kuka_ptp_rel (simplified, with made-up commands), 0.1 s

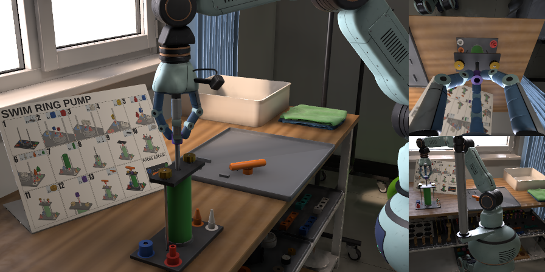R joints -34 23 69 -6 79 -16, 460 299 256, -1 0 -100, 63 78 -1, 16, tips 0 -16 146, 14 8 146, -14 8 147. Torso joints 144. Base. Camera 119 1156 565, 30 -90 -32, -95 -31 0

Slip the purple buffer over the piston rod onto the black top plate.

PTP_REL {A1 -0.01, A2 0.03, A3 0.19, A4 -0.01, A5 -0.22, A6 0.03}
GRIP(1.0)
